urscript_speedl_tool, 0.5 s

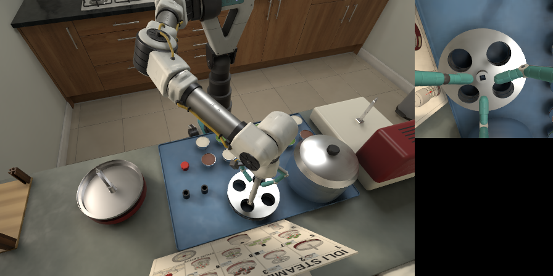R 144 673 313, -1 100 0, 40 0 91, 36, tips 0 -25 168, 21 12 168, -21 12 168. Base. Camera 734, -1 79 62, 100 1 0

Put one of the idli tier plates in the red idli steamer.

speedl(in_tool([-0.001, -0.001, 0.016, 0.00, 0.00, 0.00]), a=5)
rq_move(203)
set_thumb([0.000, 0.000, 0.000])
set_index([0.000, 0.000, 0.000])
set_middle([0.000, 0.000, 0.000])
set_base([0.000, 0.000, 0.000])
